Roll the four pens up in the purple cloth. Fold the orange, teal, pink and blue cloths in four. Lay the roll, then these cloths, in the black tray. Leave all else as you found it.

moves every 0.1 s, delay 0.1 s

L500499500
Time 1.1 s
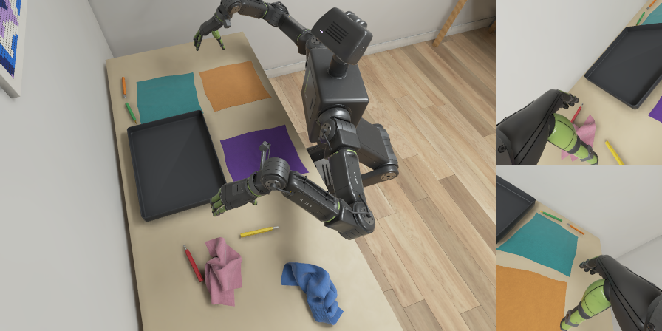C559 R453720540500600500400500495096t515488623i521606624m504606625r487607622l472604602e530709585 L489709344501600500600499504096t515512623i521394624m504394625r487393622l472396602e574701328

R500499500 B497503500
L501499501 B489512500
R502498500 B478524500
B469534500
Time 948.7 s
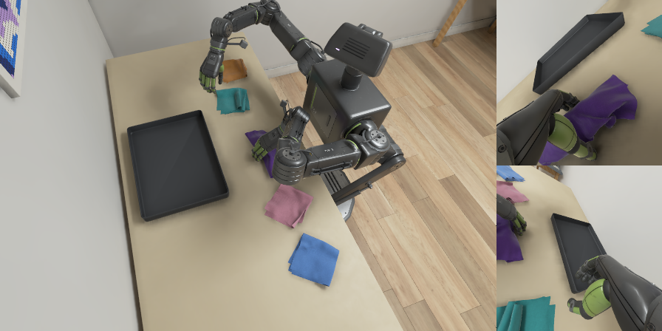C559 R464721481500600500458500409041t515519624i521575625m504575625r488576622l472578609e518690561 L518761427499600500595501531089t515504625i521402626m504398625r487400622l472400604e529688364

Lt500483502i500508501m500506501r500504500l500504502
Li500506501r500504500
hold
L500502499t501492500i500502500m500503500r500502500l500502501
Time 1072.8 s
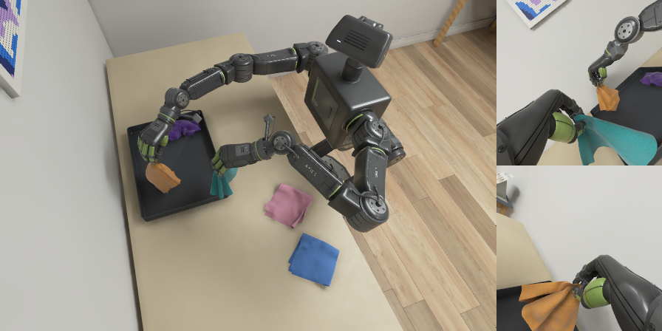C559 R419715386476587457457450424000t516542623i521557625m504554624r488551622l473553609e491697480 L478704374456590496589544509000t515458623i521442625m504443625r487449622l472446609e579689330

hold
hold
hold
hold
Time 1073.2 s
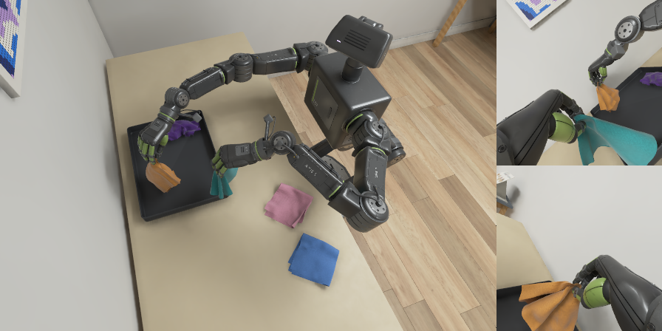C559 R419715386476587457458450424000t516542623i521557625m504554624r488551622l473553609e490697481 L478704374456590496589544509000t515458623i521442625m504443625r487449622l472446609e579689330

hold
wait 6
R503500503
R504502506499500500500
R505505510499500501500e494499520
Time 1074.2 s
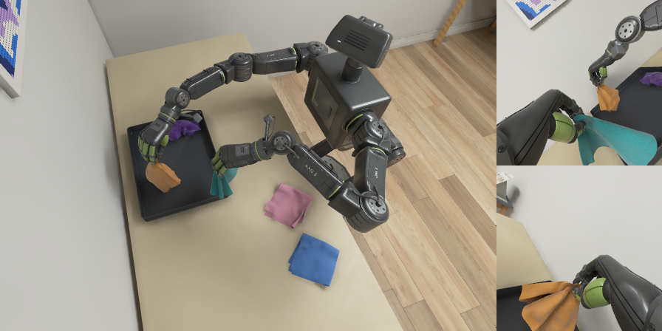C559 R419716386476587457458450424000t516542623i521557625m504554624r488551622l473553609e490697482 L478704374456590496589544509000t515458623i521442625m504443625r487449622l472446609e579689330

R507506513498500501500e492500525
R508505514498500501500e493501525
R508505514498500501500e495501524
R508504513498499501500e497499522
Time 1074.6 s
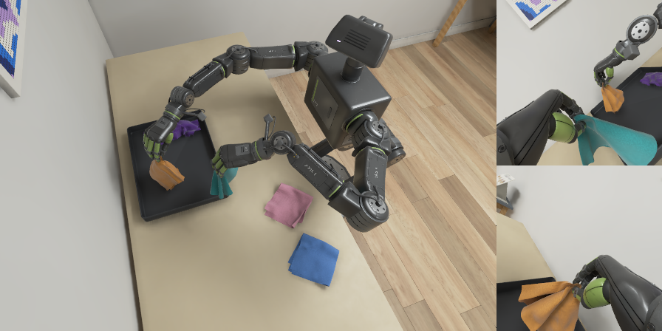C559 R422719392474585454458447426000t516542623i521557625m504554624r488551622l473553609e487697495 L478704374456590496589544509000t515458623i521442625m504443625r487449622l472446609e579689330

R508503513497499501500e497499521
R508504514497500501500e498500522
R508504514497500501500e498501520
R508505513497500502500e499501519
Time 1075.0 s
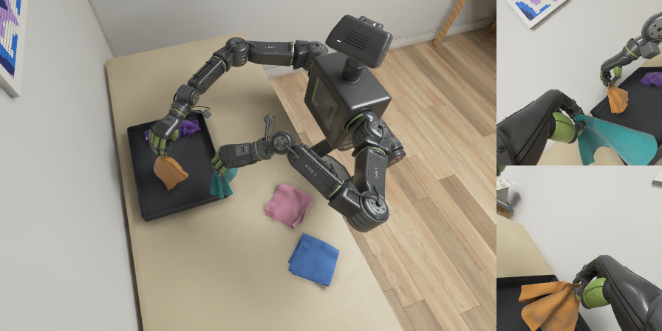C559 R425721397473582451460443428000t516542623i521557625m504554624r488551622l473553609e486696504 L478704374456590496589544509000t515458623i521442625m504443625r487449622l472446609e579689330

R508505513497500502500e500497518
R508506513497500501500e501497518
R509506513496500501500e500502517
R509506513496500502500e500512519
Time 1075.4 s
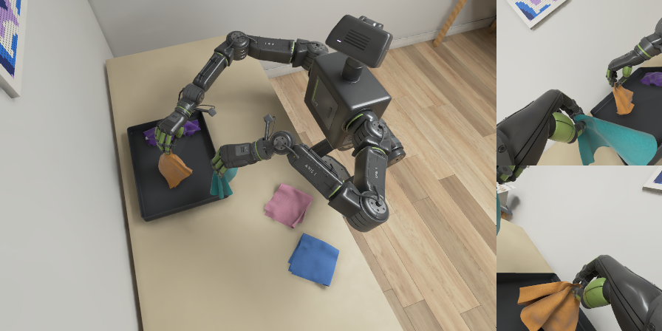C559 R427723401471580447461440430000t516542623i521557625m504554624r488551622l473553609e486695510 L478704374456590496589544509000t515458623i521442625m504443625r487449622l472446609e579689330

R508506513497500502500e499521517
R508506512497500502500e500524517
R507506512497500502500
R507506513497500502500
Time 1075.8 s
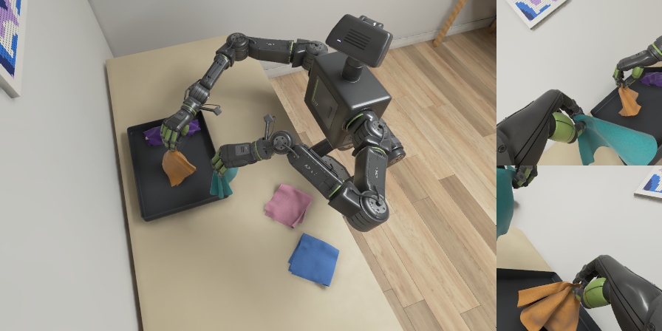C559 R430727407468576443463435434000t516542623i521558625m504554624r488551622l473553609e487705520 L478704374456590496589544509000t515458623i521442625m504443625r487449622l472446609e579689330

R508507513497500502500
R507506512496500502500
R507506512497500502500
R507506512497500502500
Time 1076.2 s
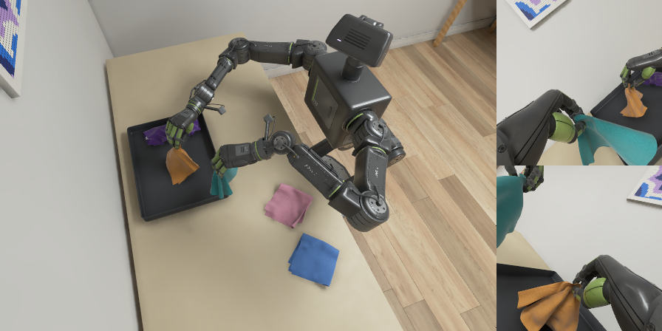C559 R433730412466572439465431437000t516542623i521558625m504554624r488551622l473553609e489715527 L478704374456590496589544509000t515458623i521442625m504443625r487449622l472446609e579689330

R507506512497500502500
R507506512497500501500
R507506512497500501500
R507506512497500502500
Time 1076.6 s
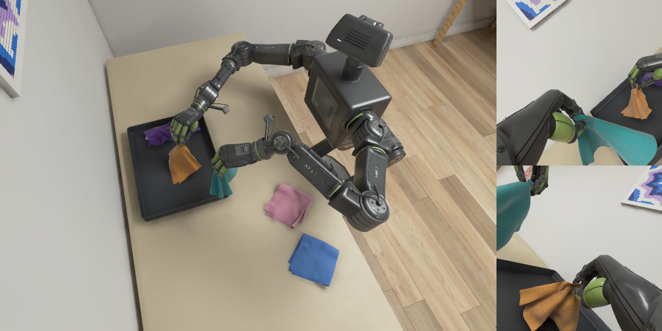C559 R436733417464568436466427441000t516542623i521558625m504554624r488551622l473553609e492723532 L478704374456590496589544509000t515458623i521442625m504443625r487449622l472446609e579689330

R507506512
R506505509498500501500
R504503507
hold
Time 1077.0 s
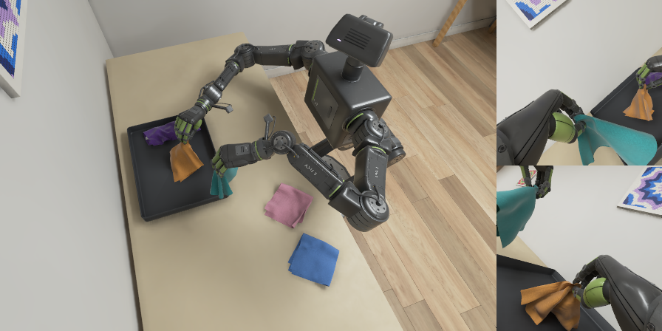C559 R438736420463566434467425443000t516542623i521558625m504554624r488551622l473553609e494727536 L478704374456590496589544509000t515458623i521442625m504443625r487449622l472446609e579689330

R502499501
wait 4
R501499500
R501499499
hold
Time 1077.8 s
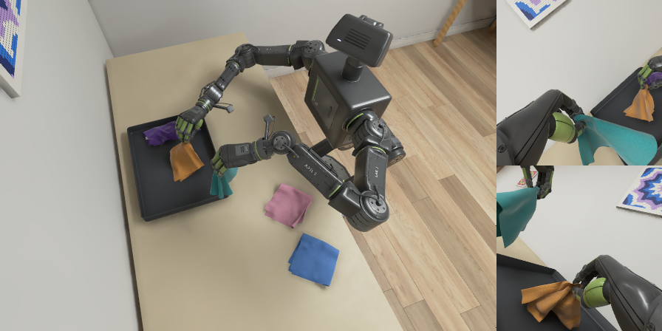C559 R438736421463566434467425443000t516542623i521558625m504554624r488551622l473553609e495728536 L478704374456590496589544509000t515458623i521442625m504443625r487449622l472446609e579689330

hold
hold
R502500503
R503501505
R504502508500499500500
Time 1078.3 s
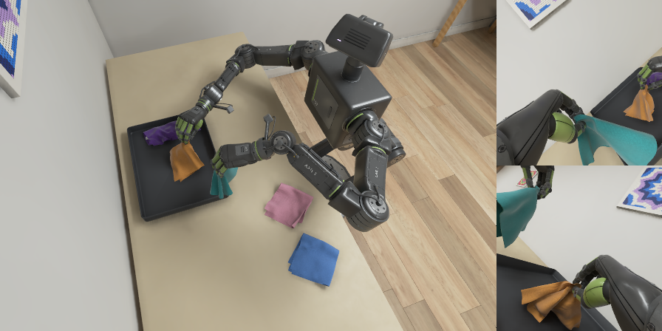C559 R439736421463566434467425443000t516542623i521558625m504554624r488551622l473553609e495728537 L478704374456590496589544509000t515458623i521442625m504443625r487449622l472446609e579689330

R505502510
R505503510
R506504510501499500500
R505505510
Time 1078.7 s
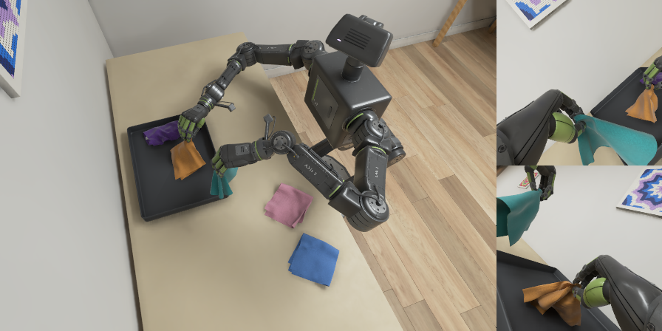C559 R440738424464566434468425442000t516542623i521558625m504554624r488551622l473553609e497728540 L478704374456590496589544509000t515458623i521442625m504443625r487449622l472446609e579689330

R505504510501499499500
R505505510501499499500
R505505509502499499500
R505506509
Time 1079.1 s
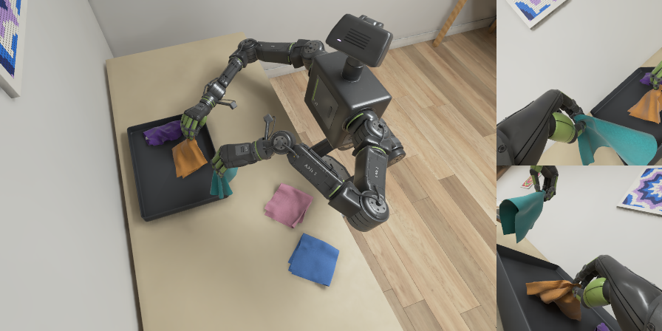C559 R442740429465567435468426441000t516542623i521558625m504554624r488551622l473553609e498727544 L478704374456590496589544509000t515458623i521442625m504443625r487449622l472446609e579689330

R504505508502499499500
R504507508503499498500
R504506508503500498500
R505507508504500498500
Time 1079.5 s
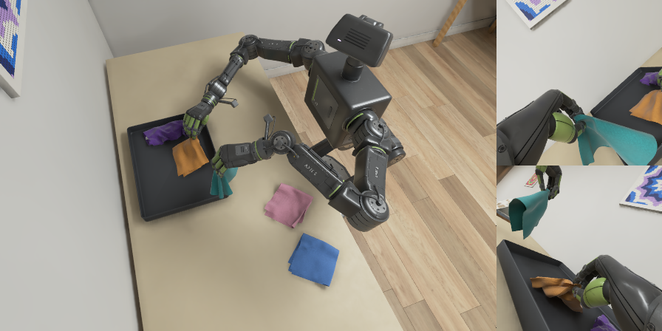C559 R443743432467570437468429438000t516542623i521558625m504554624r488551622l473553609e499724547 L478704374456590496589544509000t515458623i521442625m504443625r487449622l472446609e579689330

R504507508504499498500
R504506507504499498500
R504507507505499498500
R504508507505499498500
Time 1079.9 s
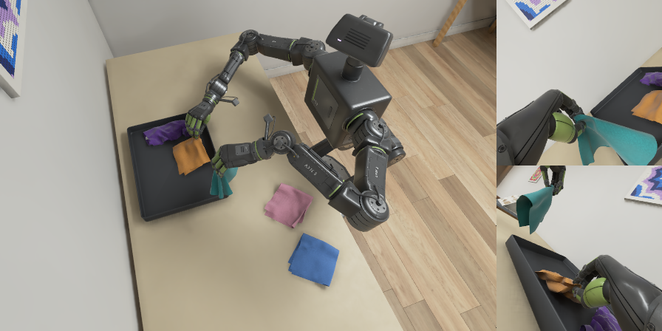C559 R445747436470575441466434433000t516542623i521558625m504554624r488551622l473553609e499719550 L478704374456590496589544509000t515458623i521442625m504443625r487449622l472446609e579689330

R503508507505499497500
R504508506506500497500
R503507506506500497500
R503506505505499497500
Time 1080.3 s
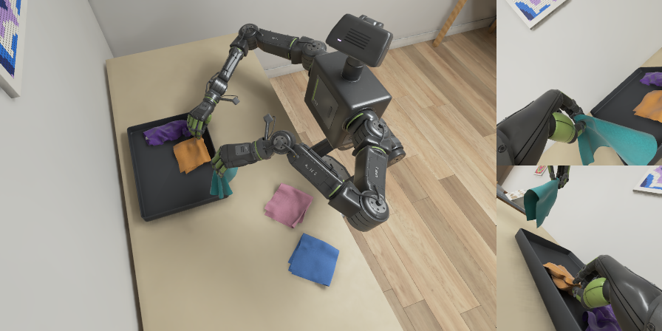C559 R446751439473580447464440428000t516542623i521558625m504554624r488551622l473553609e499713550 L478704374456590496589544509000t515458623i521442625m504443625r487449622l472446609e579689330

R502503503503499499500
R502502501502500499500
hold
hold
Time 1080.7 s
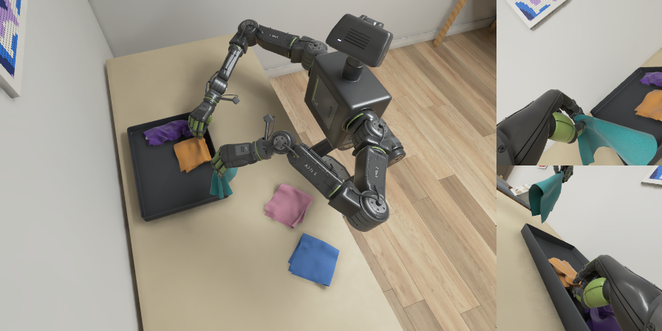C559 R447753441476584451463446425000t516542623i521558625m504554624r488551622l473553609e498708550 L478704374456590496589544509000t515458623i521442625m504443625r487449622l472446609e579689330

hold
R501501499503500499500
R502502500507500497500
R502502499508500496500
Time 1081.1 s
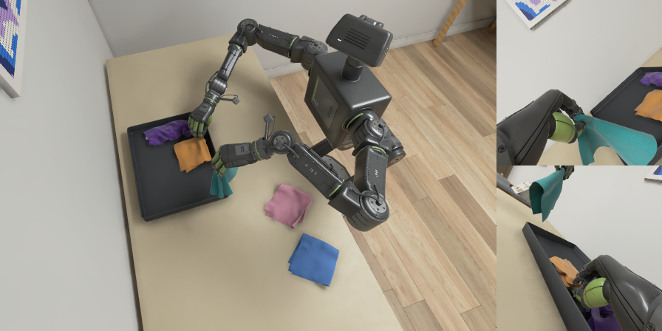C559 R447754440478586454462449423000t516542623i521558625m504554624r488551622l473553609e497707549 L478704374456590496589544509000t515458623i521442625m504443625r487449622l472446609e579689330

R501502500508500496500e494465484
R501502501t500507497i499493498m500498499r500502500l500502500
R500499502t500498500i500499499m500503500r500507500l500505500
Rt499492502i500502500m500506501r500508500l500507500
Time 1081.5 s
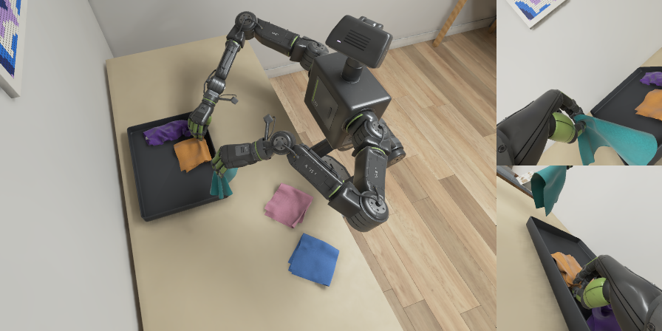C559 R447755441481590462460457419000t516542623i521557625m504554624r488552622l473554609e495695544 L478704374456590496589544509000t515458623i521442625m504443625r487449622l472446609e579689330

R501498500t499491502i500503500m500506501r500508500
Rt500492502i500503501l500506500
Rt500493500i500505500m500504500r500505500l500507500
Ri500503500
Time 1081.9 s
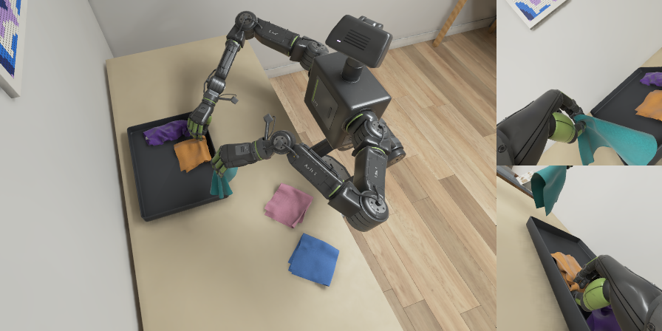C559 R447755441481590462460457419012t515534625i521560625m504560625r488561622l473561609e495695544 L478704374456590496589544509000t515458623i521442625m504443625r487449622l472446609e579689330

R501499501
Rt501495500r500501500
Rt501492501i500502500m500503500r500503500l500502500
R502499501t501492501
